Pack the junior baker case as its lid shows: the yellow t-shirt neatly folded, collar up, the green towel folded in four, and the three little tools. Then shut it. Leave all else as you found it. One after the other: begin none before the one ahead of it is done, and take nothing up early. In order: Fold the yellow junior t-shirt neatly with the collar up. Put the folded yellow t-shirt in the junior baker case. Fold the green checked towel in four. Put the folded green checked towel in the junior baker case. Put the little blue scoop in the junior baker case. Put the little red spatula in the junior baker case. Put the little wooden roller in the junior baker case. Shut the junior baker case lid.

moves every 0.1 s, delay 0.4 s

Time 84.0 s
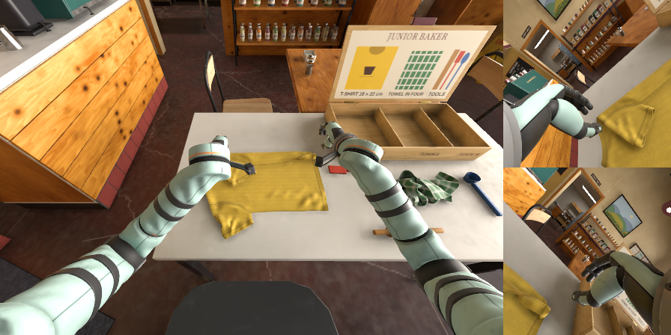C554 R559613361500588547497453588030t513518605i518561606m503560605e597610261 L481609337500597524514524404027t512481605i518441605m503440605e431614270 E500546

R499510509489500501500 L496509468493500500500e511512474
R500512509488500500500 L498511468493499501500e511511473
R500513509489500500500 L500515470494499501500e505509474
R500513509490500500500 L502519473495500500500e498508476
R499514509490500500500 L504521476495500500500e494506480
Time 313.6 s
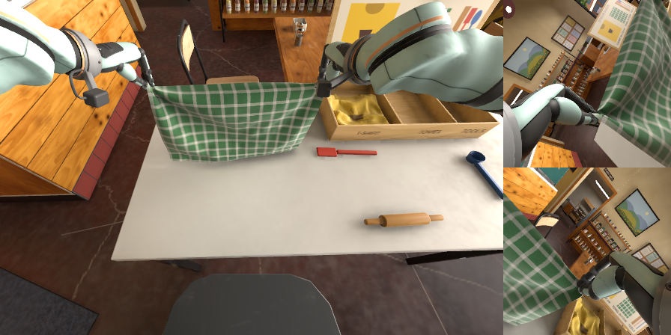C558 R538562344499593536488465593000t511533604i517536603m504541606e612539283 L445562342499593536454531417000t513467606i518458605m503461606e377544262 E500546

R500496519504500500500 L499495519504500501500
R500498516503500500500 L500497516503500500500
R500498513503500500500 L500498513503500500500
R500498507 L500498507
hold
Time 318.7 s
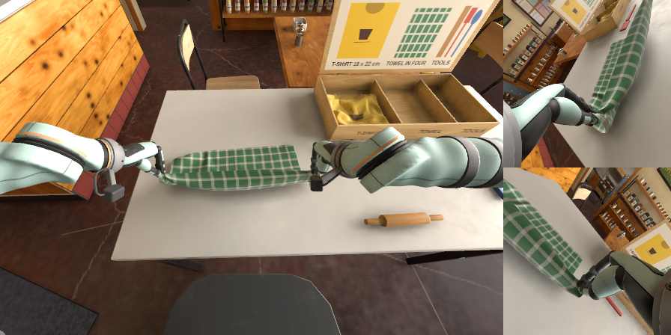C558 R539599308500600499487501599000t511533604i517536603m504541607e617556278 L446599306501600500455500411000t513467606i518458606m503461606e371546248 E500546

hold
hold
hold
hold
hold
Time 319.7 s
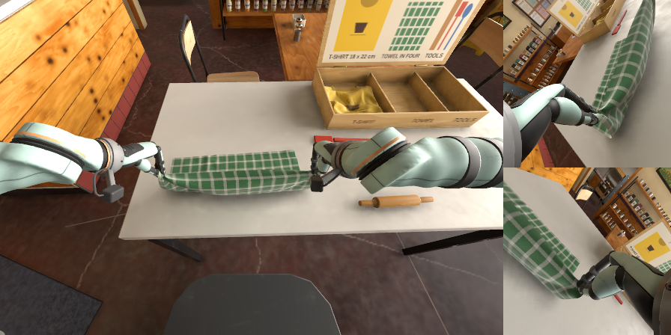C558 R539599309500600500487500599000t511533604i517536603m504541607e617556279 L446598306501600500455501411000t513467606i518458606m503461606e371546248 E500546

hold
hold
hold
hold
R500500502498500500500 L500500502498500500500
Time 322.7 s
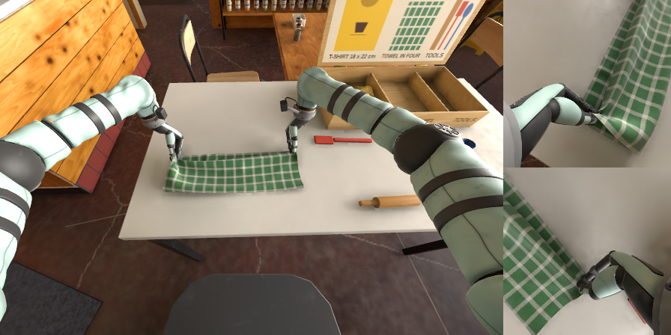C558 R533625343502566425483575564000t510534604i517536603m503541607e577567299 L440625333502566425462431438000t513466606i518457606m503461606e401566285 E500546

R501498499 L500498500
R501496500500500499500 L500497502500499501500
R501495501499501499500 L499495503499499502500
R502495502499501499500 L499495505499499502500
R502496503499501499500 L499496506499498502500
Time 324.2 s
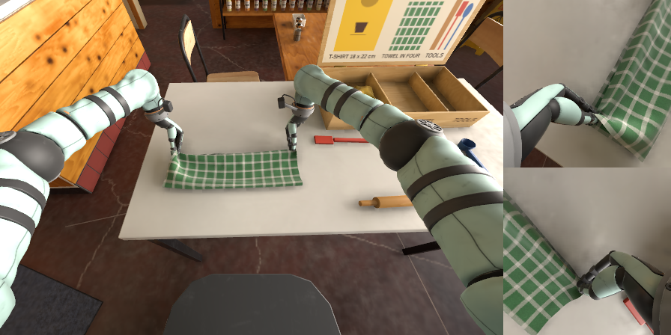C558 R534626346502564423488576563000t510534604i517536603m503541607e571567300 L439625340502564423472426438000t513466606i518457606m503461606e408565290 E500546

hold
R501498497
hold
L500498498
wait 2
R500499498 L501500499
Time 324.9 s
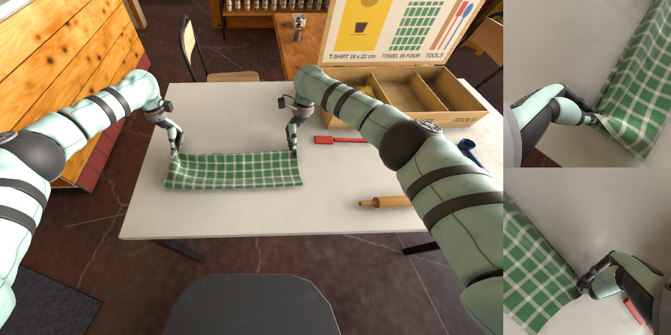C558 R534626346502564423488577563000t510534604i517536603m503541607e571567300 L439625340502564423472426438000t513466606i518457606m503461606e408566290 E500546

R500501498 L501501499
R500501498 L501502499
R500501497 L501502500
hold
hold
L500498498
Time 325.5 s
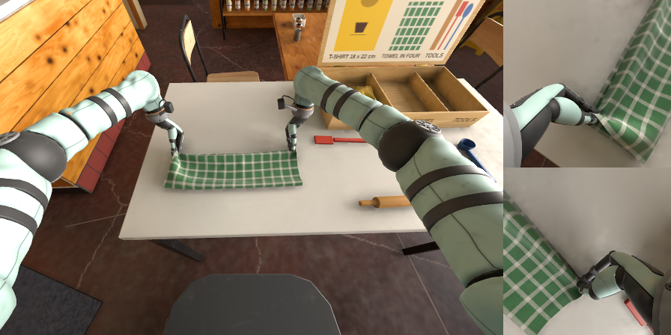C558 R534627346502564423488577563000t510534604i517536603m503541607e570567300 L439626340502564423472426438000t513466606i518457606m503461606e409566290 E500546

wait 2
Rt503508497i500500499m500497497 Lt500488496i499507497m501501498
Rt503498500i501510502m500506498 Lt500500498i500496499m500490500
Rt502491501i501516502m500514500 Lt499509499i500491500m500487500
Rt502489501i500515502m500510498 Lt499511499i499486501m500489500
R500499499499500500500t501491501i500513501m500511500 Lt500511499i499490500m500489500
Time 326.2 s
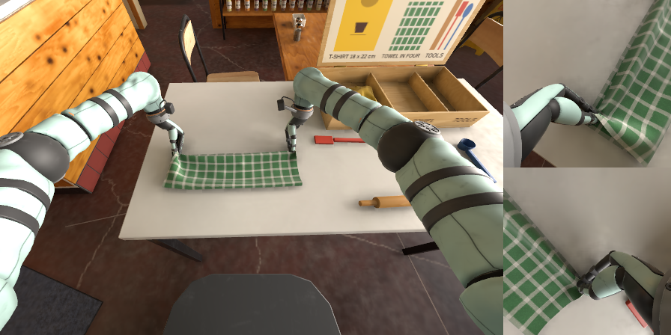C558 R533627346502564423488577563000t510534604i517536603m503541607e571567300 L439627340502564423472426438000t513466606i518457606m503461606e409566291 E500546

Rt500496500i500506500m500512501 Lt500505500i500496500m501486501
Rt500499500m500513502 Li500499499m501485502
Ri500503500m500513503 Lm501484503
R500501499500500500500m500514503 Lm500483504
Rm500515504 Lm500483504
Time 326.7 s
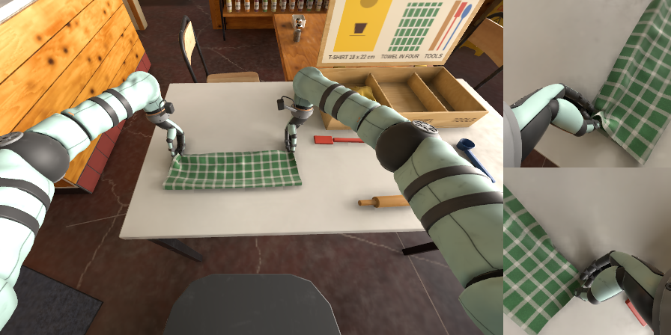C558 R533627346502563423488577563014t513524605i518553605m503548603e570567301 L439627341502564423472426438013t513476604i517445606m503454603e409567292 E500546

Ri500502501m500515504 Lm499483504
Rm500516505 Lm499482505
Rm500517505 Li500501500m499481505
Rm500518505 Lm499480505
Rm500518505 Lm499479505
Rm500518504 Lm499478505
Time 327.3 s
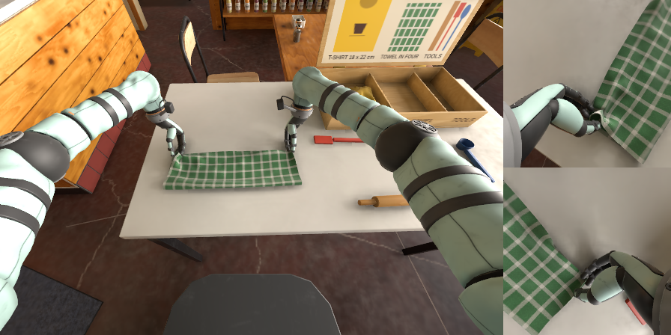C558 R533626347503564423489577563016t513524604i518555605m504550602e569567302 L439626341502564423472427438016t513477605i518445605m504450602e409566292 E500546

Rm500519504 Lm499478505
Lm499477505
Rm500520504 Lm498477505
Lm498477504
Rm500520504 Lm498477504
Rm500520503 Lm498477504
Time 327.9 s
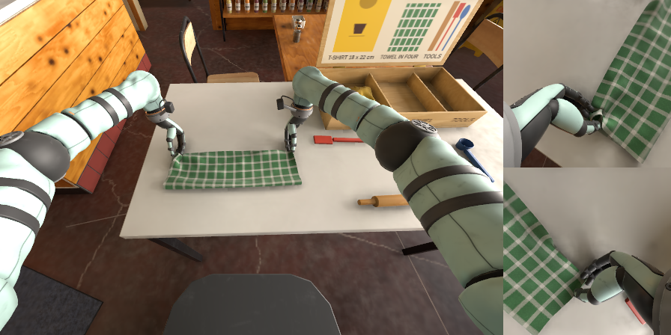C558 R533626347503564423489577563018t513524604i518555605m504552604e569567302 L439626341502564424472427438017t513477605i518446605m504449604e409566293 E500546

R500502504t500497500i500504500m500524502 L500503503t500503499i500497500m499473502
R501499510500500501500m500525502 L499501508500501500500t500503500m499472502
R501496513502500501500t500498500 L498498511501501499500t500502500
R501493511504499501500i500501500m500521501 L498495511502501499500m499475501
R500489507506497503500i500499500 L499491509505501499500m498479500
R501484502508496504500m499510500 L501486505508502499500m498485500
R500480498510495505500m499503500 L502481501511503498500m499492500
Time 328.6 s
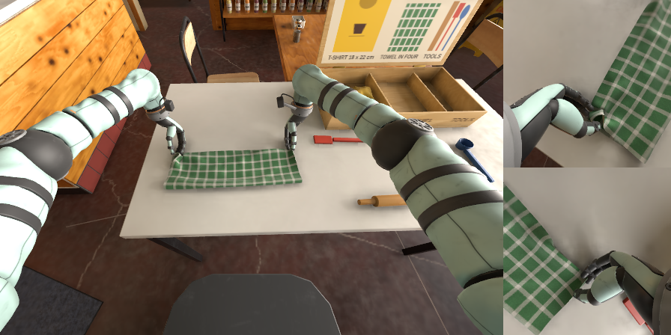C558 R533625349502564424488576564024t512522605i518558606m504557606e566567303 L439625343502565424472427437022t513478604i518444605m504444606e411566294 E500546

R500478496511494506500m500486499 L503478499512503497500m501509500
R499480495511494505500m500483499 L504479499511502497500m501517499
R499484497509495504500m500485499 L506483499509502498500m501518498
R499488498507497504500m500492499 L506488499507502498500m501512498
R500491499505498503500 L505491500505502498500
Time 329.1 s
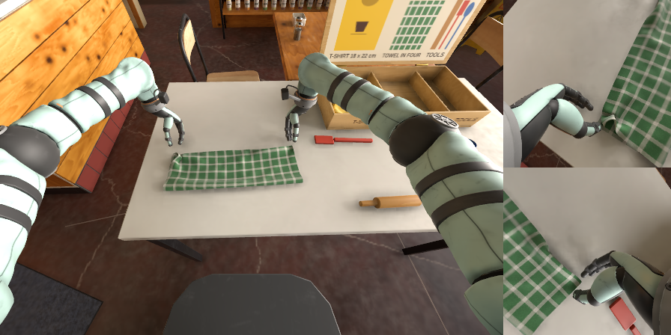C559 R533619351503574433480566572034t512521604i518558606m503577607e576563299 L438619346501574433468436430034t513479605i518443605m502421607e406562289 E500546

R500493499503498502500 L504493499504501499500
L502495498m500501500
hold
L500499499
hold
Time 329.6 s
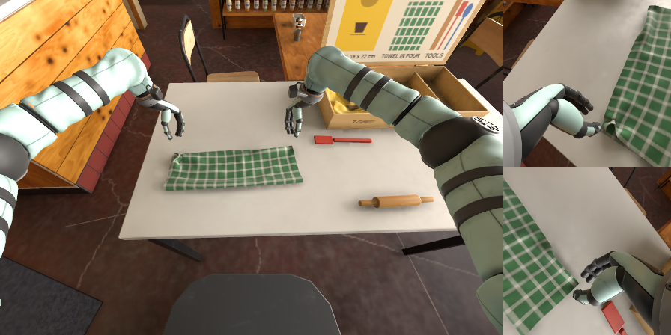C558 R533612351502584446470552580025t512521604i518558606m503558606e586562298 L441612347501584446463450422024t513479605i518443605m504441605e400560286 E500546

hold
hold
R500499499
R500500499
hold
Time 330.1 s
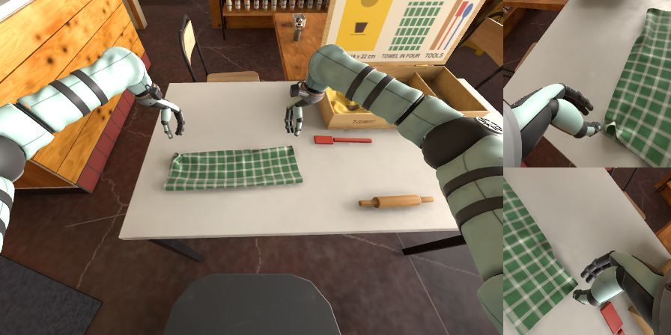C558 R533611351501585447468551580024t512521604i518558606m503558605e586562297 L441611347501585447463452421023t513479605i518443605m504442605e399560286 E500546

R500499499
L501499499
Lt500498500i500501500m500502500
R499498498502499501500 L502499498501501500500t500495500i500504500m500505500
R497497497503497501500 L503499497502502499500t500495500
R496497497503497501500 L504498497502503499500t500495500i500504500m500505500
R496497497502497501500 L504498497502503499500t500495500i500504500m500505500
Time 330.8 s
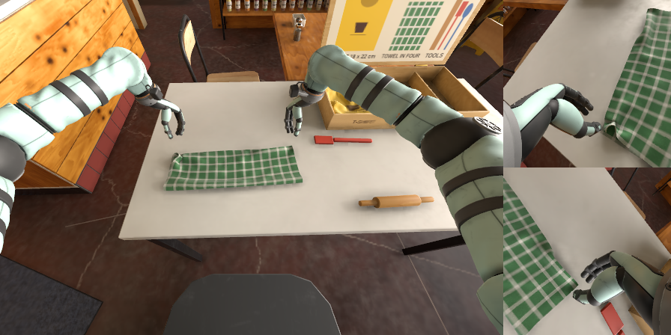C558 R532611351501585447468551580024t512521604i518558606m503558605e586562298 L442611347501585447463452421023t513479605i518443605m504442605e399560286 E500546

R496496497503496501500 L505499496502503499500i500504500
R496496497503496501500 L505499496503503499500t500498499i500501500m500501500
R496497496503496501500 L505499496503504499500t500494498i500504499m500502499
R495496495504495502500 L505500496503504498500t500499500i501500500m499500500
R496496495505494502500 L505500496504504498500t500496499i500503499m500502499
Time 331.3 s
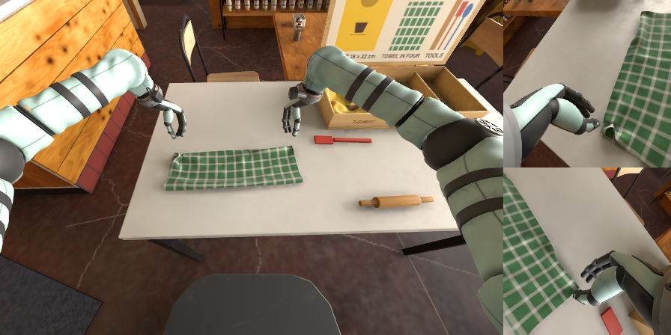C558 R530610350503587451463546581024t512521604i518558606m503558605e587563297 L443611346500587450458455421010t513472605i518448605m504450605e398560285 E500546

R496496495505494502500 L505500495504505499500t501493498i500505499m500503499
R495496494505494502500 L506500495504506498500t501490497i499506498m500504499
R495496494505493502500 L505500495505506498500t501493497
R496495493506492502500 L505501495505506498500t499507502i500497501m500498501
R496495492507492503500 L504502495505507498500
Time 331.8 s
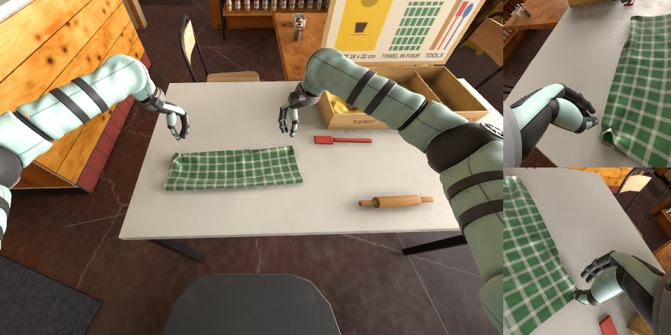C558 R528609349504591459454539580024t512521604i518558606m503558605e589564296 L446612345499590456451461422003t513467604i518452604m503452605e396562284 E500546

R497496491507492503500 L504503495506507497500m500497501
R497496490507491503500 L504504494506508497500
R498496489507490503500 L503504494506508497500
R498497488507490503500 L502505494507508497500
R499497488508490503500 L502505494507509497500
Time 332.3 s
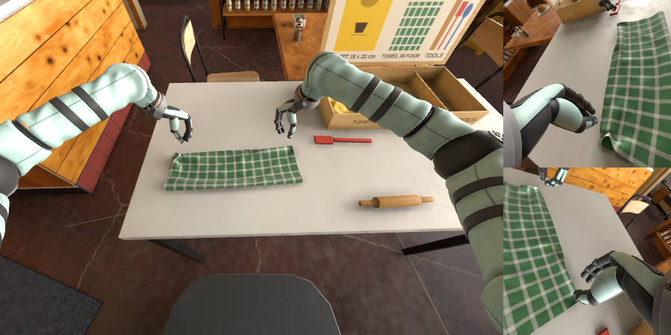C558 R525608346505595470441527576024t512521604i518558606m503558605e593566294 L448614343497594465440470425003t512468604i518452605m503452605e394564281 E500546

R499497487508490503500 L502506495507509497500
R500497487508490503500 L501506495507509497500
R501498486508489503500 L500507495507509497500
R501498486507489503500 L500507495507509497500
R501499487506489503500 L500508495507509498500
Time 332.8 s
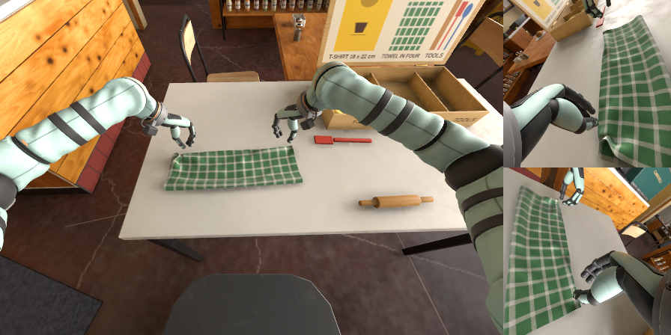C558 R524606341504599486427513567024t512521604i518558606m503558605e599569290 L450617341498598478427483433006t512470604i518452605m503452605e391569277 E500546

R504499487504488502500 L497511495507508499500
R507500486501487501500 L495513495507508499500
R511499485500487500500 L490510497506507499500
R515499485500488500500 L485506498504506500500
R518500485499489500500 L480502499502505500500
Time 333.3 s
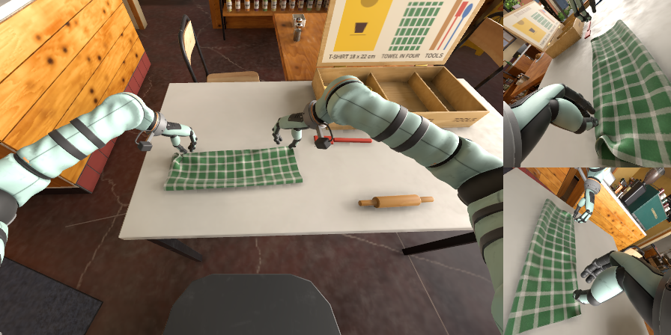C558 R525606334500600500414500551024t512521604i518558606m503558605e605573284 L450622340500600492416495446006t512470604i518452605m503452605e389575272 E500546

R520500486499489500500 L476500500501504500500
R521501486500490500500 L474499501500504500500
R521501486500490499500 L476497501500504500500
R521501487499491499500 L483496501500504501500
R520500488499492500500 L492495501500504501500
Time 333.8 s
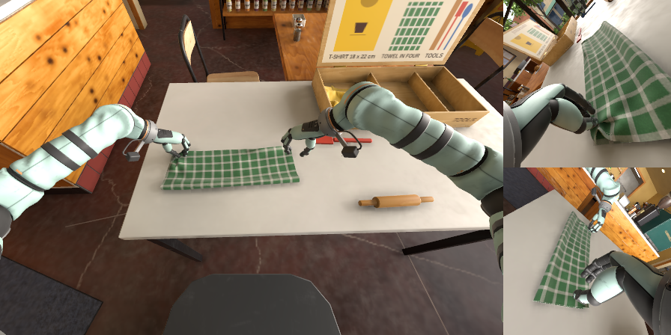C558 R532607327499600501404499529024t512521604i518558606m503558605e612573278 L442627339500600500410500456006t512470604i518452605m503452605e387578267 E500546

R519500489500493500500 L497492501500504500500
R518501489500493500500 L499488500500504500500
R516501490499494500500 L500486500500503500500
R515500491499494500500 L500486500500503500500
R514500491500495499500 L500485500
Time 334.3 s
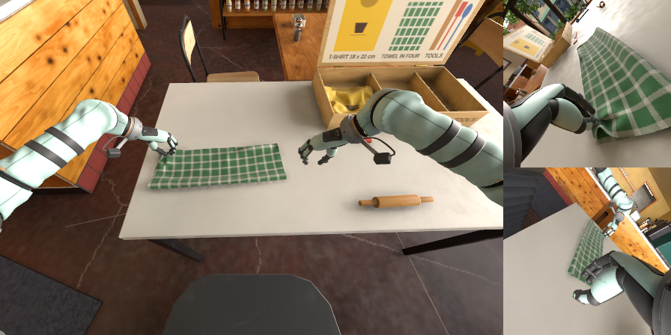C558 R544608320499600501401499512024t512521604i518558606m503558605e619571270 L432626340500600500407500463006t512470604i518452605m503452605e385576265 E500546

R512500492500496499500 L500484500500502500500
R512500492500496500500 L500485500500503500500
R511499493500496500500 L500485500
R507499495500497500500 L500490499500501500500
hold
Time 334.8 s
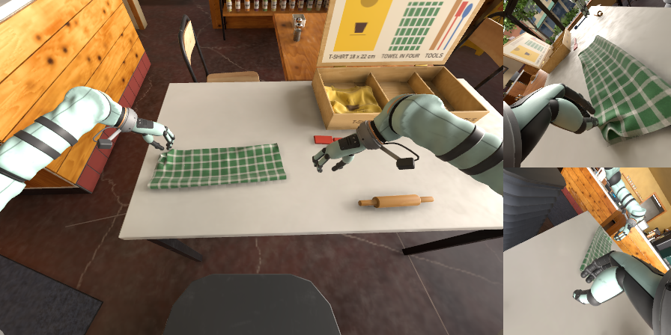C558 R552609315500600501400500501024t512521604i518558606m503558605e624569264 L432618341500600500405500468006t512470604i518452605m503452605e385573267 E500546

R500499499 L500498499
hold
hold
hold
L497501498500501500500t500499500i500499500
L495505497500502500500t501495499i500502500m500501500
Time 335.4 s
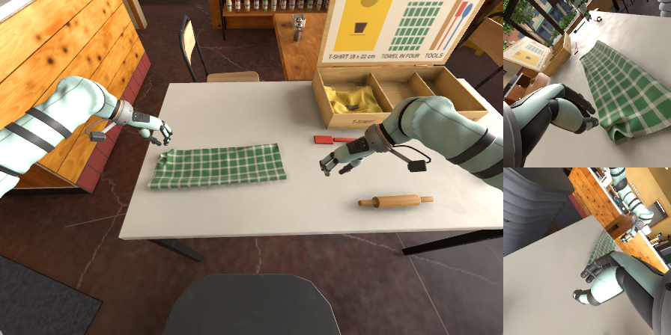C558 R556609313499600501400499496024t512521604i518558606m503558605e626568261 L432614341500600500404500471006t512470604i518452605m503452605e384571268 E500546

L493509496500504500500t500498500i500501500m500502500
L491511496501505500500t500497500m500501500
L493514497501505500500t501493498i500504499m500502499
L495516497500504500500t500499500i500501500m500501500
L497516497500503501500t500502501
L499514498m500500501
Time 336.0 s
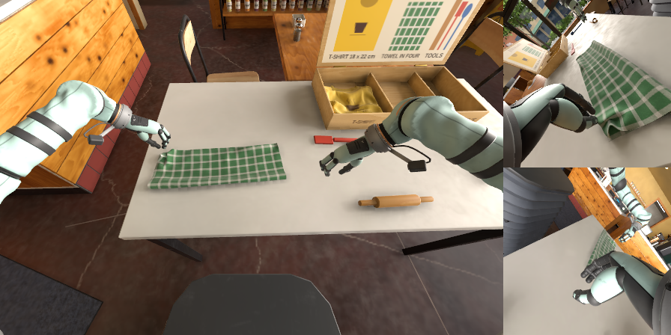C558 R556609313499600501400499496024t512521604i518558606m503558605e626568261 L429617340500600500403500475002t513467604i518452605m503453605e384572267 E500546

L500511498
L500508499t500501500
L500503499
hold
L500499499
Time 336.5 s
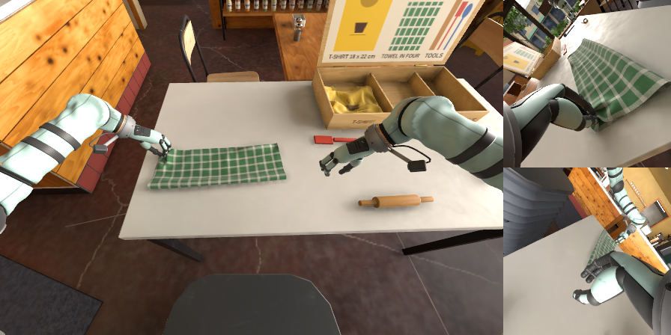C558 R556609313499600501400499496024t512521604i518558606m503558605e626568261 L427626339500600500402500481001t513467605i518454605m503454605e386576267 E500546

Lt500501500
R499499500 L500498499t500504500i500497501m500496500
R495498503 L500493499t500511500i500492501m500490500
R491497507 L500488499t500513499i500489500m500487499
R487497510499501499500 L500484499500500499500t500508500m500492500
R484497512 L500482497
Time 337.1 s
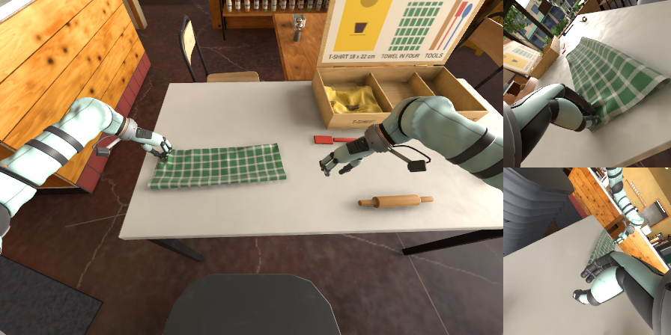C558 R556609314499600501400499496024t512521604i518558606m503558605e626568261 L427628339500600500402500480001t513467604i518454605m503454605e386577267 E500546

R480496514500501500500 L502480493500502500500
R476496515500502500500 L505479488500504500500
R471497515 L509479480500505500500
R467498515 L513481472499506500500
R463498514 L515487469499506499500
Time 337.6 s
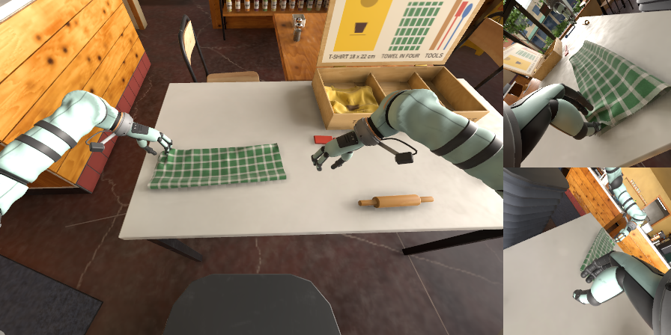C558 R550608318500600499400500497024t512521604i518558606m503558605e622569268 L427622338500600500402500480024t513479604i518443605m503442605e385575266 E500546

R461499514 L516492469500505499500
R461499513 L515495469500503499500
R463499510 L514496470499503500500
R466500508501499500500 L514497471499503500500
R469500506 L513498474
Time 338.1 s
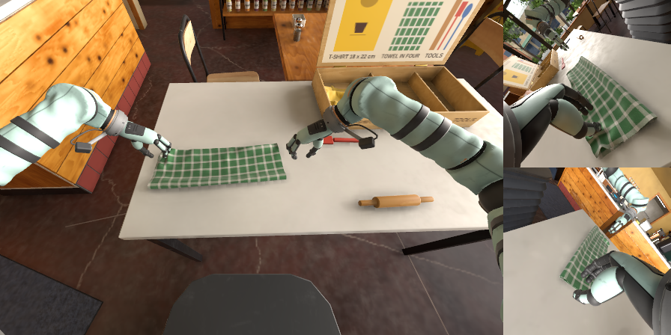C558 R533608327501600499400501499024t512521604i518558606m503558605e609572281 L433613327500600500401500490025t513479604i518442605m503442605e379569261 E500546

R474500504 L511498478499502499500e496496494
R478500502501500501500 L510498481
R482500501 L508499484500501500500
R486499500 L506499487500501500500
R493499500 L504498492
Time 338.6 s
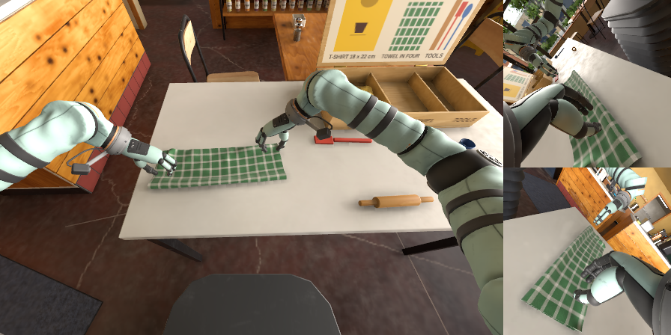C558 R513608332501600499400501498024t512521604i518558606m503558605e593574291 L441611312500600501400500495025t513479604i518442605m503442605e375567254 E500546

hold
hold
hold
hold
hold
